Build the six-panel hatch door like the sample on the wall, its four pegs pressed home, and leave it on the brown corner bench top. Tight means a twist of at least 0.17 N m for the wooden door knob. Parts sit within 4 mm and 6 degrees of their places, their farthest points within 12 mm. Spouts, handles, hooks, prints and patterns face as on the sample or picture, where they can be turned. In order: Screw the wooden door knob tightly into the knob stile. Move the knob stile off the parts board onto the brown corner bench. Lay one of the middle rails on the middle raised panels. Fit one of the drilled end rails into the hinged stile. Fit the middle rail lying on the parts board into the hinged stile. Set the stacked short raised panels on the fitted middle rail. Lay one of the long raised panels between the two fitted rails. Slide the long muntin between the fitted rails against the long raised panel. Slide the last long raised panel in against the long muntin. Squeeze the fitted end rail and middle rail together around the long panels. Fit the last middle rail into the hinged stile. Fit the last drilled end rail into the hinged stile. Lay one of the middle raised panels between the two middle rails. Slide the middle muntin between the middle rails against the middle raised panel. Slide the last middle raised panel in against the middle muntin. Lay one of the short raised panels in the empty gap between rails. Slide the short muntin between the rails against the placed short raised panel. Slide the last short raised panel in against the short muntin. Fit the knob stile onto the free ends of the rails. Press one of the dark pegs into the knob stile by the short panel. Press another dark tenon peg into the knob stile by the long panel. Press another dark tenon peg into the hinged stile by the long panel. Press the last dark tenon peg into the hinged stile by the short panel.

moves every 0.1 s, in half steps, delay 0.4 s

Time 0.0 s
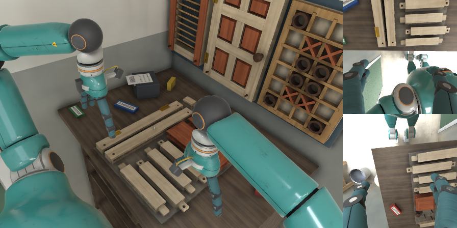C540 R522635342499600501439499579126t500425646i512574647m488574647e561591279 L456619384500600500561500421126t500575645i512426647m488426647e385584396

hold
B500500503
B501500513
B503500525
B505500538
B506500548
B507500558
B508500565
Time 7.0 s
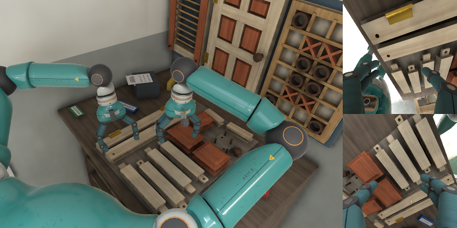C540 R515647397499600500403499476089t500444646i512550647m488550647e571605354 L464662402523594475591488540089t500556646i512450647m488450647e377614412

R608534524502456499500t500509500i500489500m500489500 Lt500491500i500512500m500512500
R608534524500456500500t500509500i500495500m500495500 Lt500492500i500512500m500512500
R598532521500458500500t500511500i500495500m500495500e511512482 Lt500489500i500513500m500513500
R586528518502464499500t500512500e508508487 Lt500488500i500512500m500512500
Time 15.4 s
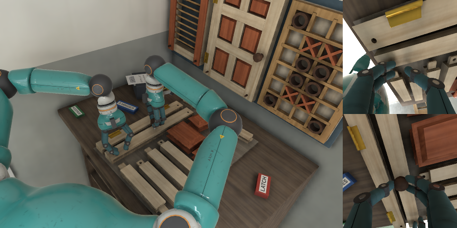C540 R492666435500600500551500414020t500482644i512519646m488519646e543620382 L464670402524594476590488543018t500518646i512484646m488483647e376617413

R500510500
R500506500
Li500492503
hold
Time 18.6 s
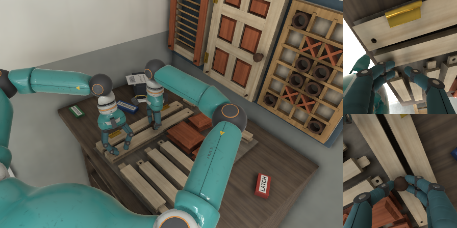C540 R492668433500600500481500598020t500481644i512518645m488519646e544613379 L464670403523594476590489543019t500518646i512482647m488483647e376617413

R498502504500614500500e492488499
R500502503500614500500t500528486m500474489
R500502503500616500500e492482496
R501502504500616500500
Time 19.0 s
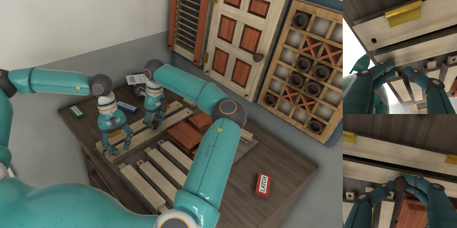C540 R491668434500600500563499578020t500481644i512518645m488519646e543609379 L464670403523594476590489543018t500518646i512482647m488483647e376617413

R501502504500598500500
R501502502500552500500
Li500499500
R501502502501502502500
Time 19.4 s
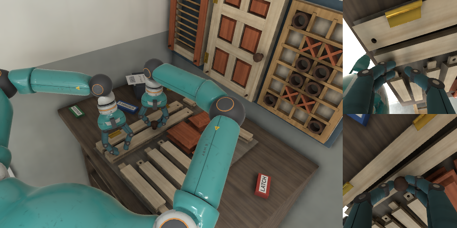C540 R491668434500600500600500502020t500481644i512518645m488519646e541606378 L464670403524594476590488543018t500518646i512484647m488483647e376617413

hold
hold
L500502500i500499500
L500504500i500498500
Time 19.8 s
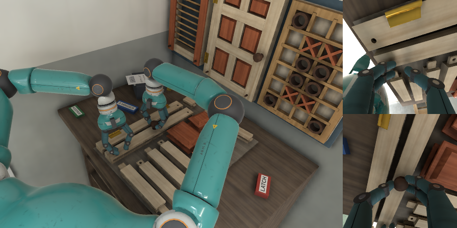C540 R491668435500600499591499458020t500481644i512518645m488519646e540605378 L464670403524594476590488543017t500518646i512484647m488483647e376617413

hold
Li500498501
hold
hold
L501504502i500497502
L501506502
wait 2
Rt500515494i500487495m500486495
Rt500499500i500499500m500499500 Li500496502
Rt500499500i500501500m500501500
Rt500498500i500503500m500503500
Rt500497500i500504500m500504500
Rt500493500i500507500m500507500
Rt500493500i500508500m500507500
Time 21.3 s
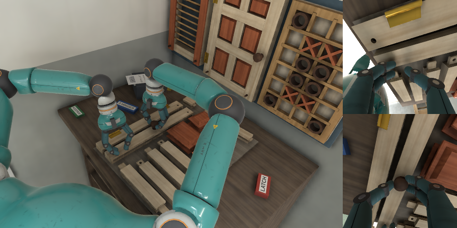C540 R491668434500600500590500457023t500479645i512519646m488520646e540605378 L464670403523594476590488543018t500518646i512484646m488483647e377617413

Rt500495501i500505501m500505501 Li500495502
hold
Rt500499501
R500500500500474500500t500499500
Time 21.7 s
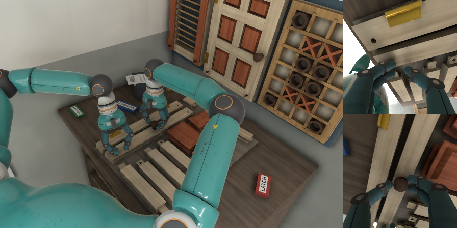C540 R491669435500600500591500457033t500475645i512524646m488525646e540605378 L464670403523594476590488543018t500518646i512484646m488483647e377617413

R500500497500426500500e503504500 Li500495503
R502502496500396500500
R500500497500386500500
R500500500500384500500e504512505
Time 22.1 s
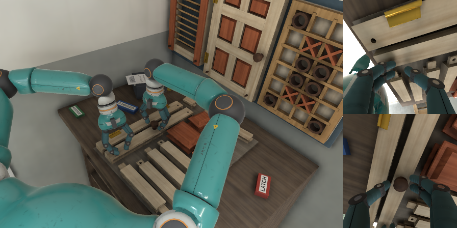C540 R491668435500600500592500460040t500471646i512528647m488529647e541605378 L464670403524594476590488543018t500518646i512484646m488483647e377617413

R501500502498386501500 L498508501i500494502
R500500500498386501500
R502502499500384500500
R501502502500384500500e504512502
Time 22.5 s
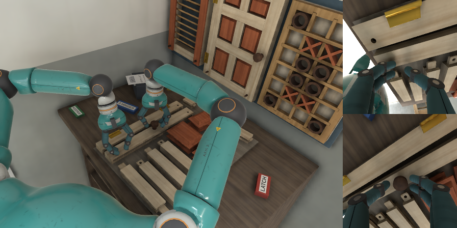C540 R491668434500600500593500536041t500470645i512528647m488529647e542608378 L464670403523594476590488543018t500518646i512484647m488483647e377617413

R501500502499386498500
R500500500497386500500 Li500493502
R501502502498384501500e502512503
R501502502498384501500
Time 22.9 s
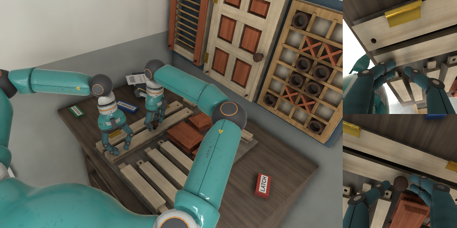C540 R492668434500600500533500595041t500470645i512528647m488529647e544611379 L464670403524594476590488543018t500518646i512484646m488483647e376617413

R501500502500384500500
R500500503500384500500e503508500 Li500493503
R501500502498386501500
R498500501498386501500
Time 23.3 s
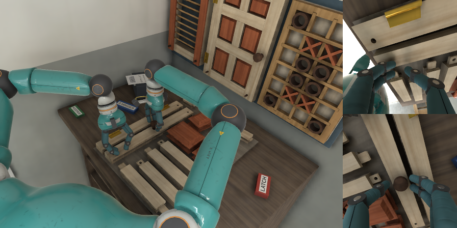C540 R492669434500600500448500586041t500470645i512528647m488529647e544614380 L464670403524594476590488543018t500518646i512484646m488483647e376617413

R498502501500384500500e498508504 Li500493503
R500500503500384500500 Li500492503
R501500502498386501500
R498502501498386501500e500508503
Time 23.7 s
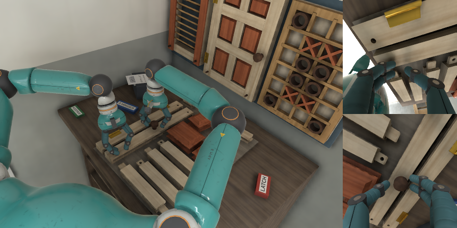C540 R492668434500600500401500515041t500470645i512528647m488529647e544616380 L464670403524594476590488543018t500518646i512484646m488483647e376617413

R498502501500384500500
R500500503500384500500
R500502500499386498500e500506503
R500500500500386500500 Li500492502
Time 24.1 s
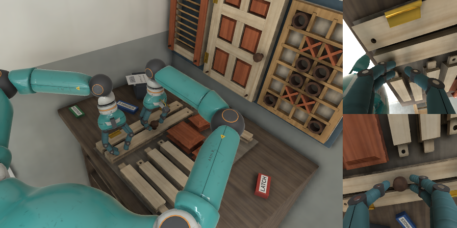C540 R492669434499600500425499434041t500470645i512528647m488529647e544619381 L464670403524594476590488543018t500518646i512484647m488483647e376617413

R500498497500384500500
R502498496500410500500 Li500491503
R502502499498458501500
R500500500500490500500
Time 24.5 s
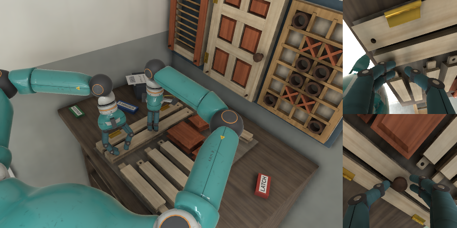C540 R492669434500600500502500400041t500470645i512528647m488529647e544621382 L464670403524594476590488543018t500518646i512484646m488483647e376617413

R498502501e500490497
Re499490498
hold
hold
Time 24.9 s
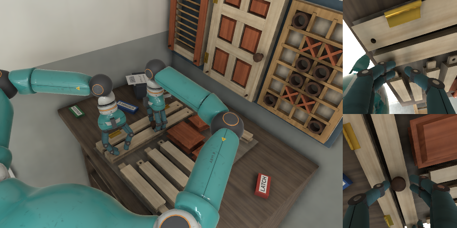C540 R492668434500600500552500414041t500470645i512528647m488529647e545622382 L464670403524594476590488543018t500518646i512483646m488483647e376618413

hold
R503500500 Li500491503
R504500502
hold
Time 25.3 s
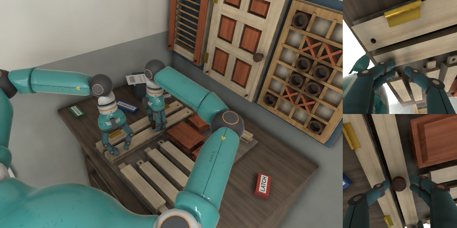C540 R492669434500600500552500414041t500470645i512528647m488529647e545621382 L464670403524594476590488543018t500518646i512483647m488483647e376617413

R501500502
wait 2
Rt500505500i500495500m500494500
hold
Rt500505500i500495500
Rt500501500i500495500m500494500
Rt500499500i500495500m500494500
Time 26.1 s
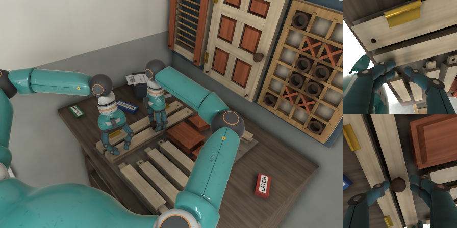C540 R493669434500600500552500414041t500470645i512528647m488529647e545621381 L464670403524594476590488543018t500518646i512483647m488483647e376617413

Ri500495500m500494500
Ri500495500m500494500
Ri500495500m500494500 Li500490503
Ri500495500m500497500
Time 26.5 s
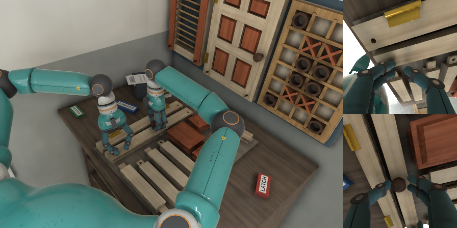C540 R493668434500600500552500414032t500474646i512523647m488523647e545621381 L464670403524594476590488543018t500518646i512483647m488483647e376617413

Ri500495500m500500499
Ri500495500m500500499
Rt500501500i500494500
Rt500512497i500492497m500489497
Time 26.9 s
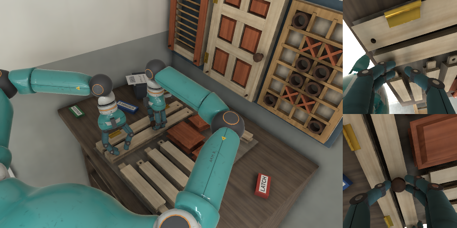C540 R493668434500600500552500414027t500473646i512517647m488517647e545621381 L464670403524594476590488543018t500518646i512483647m488483647e376617413

Rt500521493i500486493m500483494 Li500490502
Rt500525490i500482491m500480492
Ri500484492
R498500501500526500500t500524491i500484493m500480492 Li500491503
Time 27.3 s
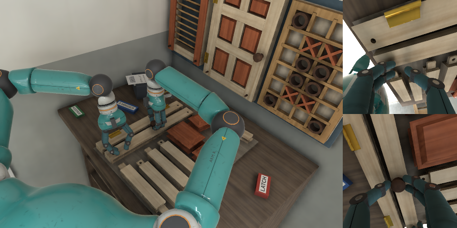C540 R493668434500600500552500414025t500473646i512513648m488517647e545621381 L464670403524594476590488543018t500518646i512483647m488483647e376617413

R498500501500572500500t500524491
R498500501500604500500
R498500501500614500500e500490497
R501500502502614499500t500526489i500481491m500477490
R502500503502614499500t500529486i500479489m500474488
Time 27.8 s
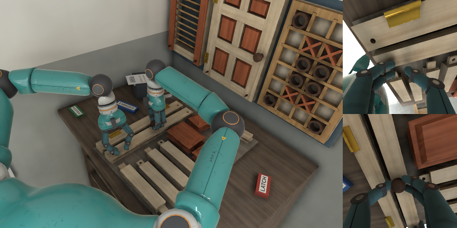C540 R493669434500600500545500411021t500475645i512511646m488515646e545621382 L464670403524594476590488543018t500518646i512482646m488483647e376617413

R502500503502616499500t500532484i500476487m500471486e500490497
R502500503502616499500i500476488
R504500505502616499500t500531485i500477488
R502500503502616499500e500488497 Le497504500
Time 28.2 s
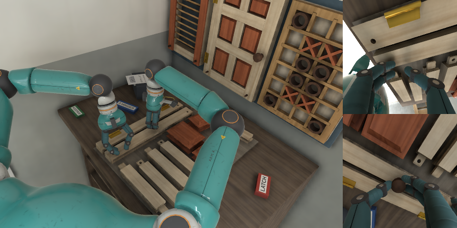C540 R492669434500600500465500406020t500476645i512511646m488516647e545620381 L464670403524594477590488543018t500518646i512483646m488483647e376617413

R504500505502616499500 Li500490504
R505500504500616497500
R507500502500616497500e498484497
R504500502502616499500
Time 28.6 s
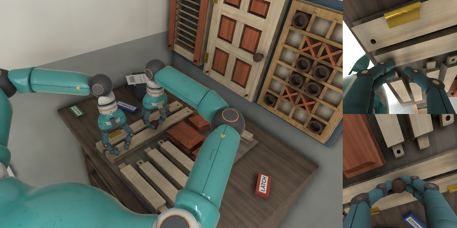C540 R492669434499600500406499466020t500477645i512511646m488516647e544619381 L464670403524594477590488543018t500518646i512483646m488483647e376617413

R504500502502616499500
R504500502499614498500e496488498 L499508498i500488503
R504500502499614498500
R503500500502616499500e498480494
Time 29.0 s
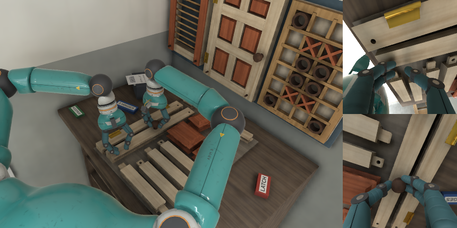C540 R492669434500600500414500551020t500476645i512511646m488516647e544616380 L464670403524594477590488543017t500518646i512484647m488483647e376617413

R502500499502616499500
R502500499500614500500
R500500500498614501500
R499500498500616500500e496484495 Li500489503
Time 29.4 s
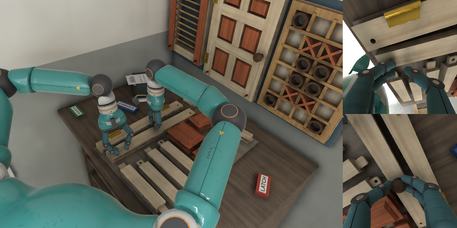C540 R492669434500600500484500599020t500476645i512511646m488516647e544614380 L464670403524594477590488543018t500518646i512484647m488483647e377616413

R498500497500616500500
R496500498500614500500e495482494
R497500500500614500500 Li500491503
R496500498500614500500 Li500492503
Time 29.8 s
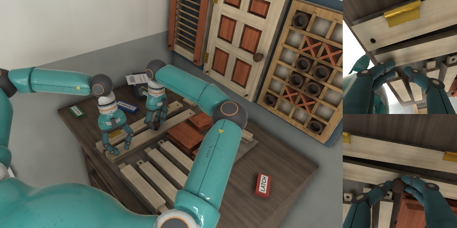C540 R493669434500600500565500576020t500476645i512511646m488516647e544611379 L464670403524594476590488543018t500518646i512483647m488483647e377616413

R496500498500588500500e495486496
R496500501500542500500 Li500493503
R496500501 Li500494502
Li500495502
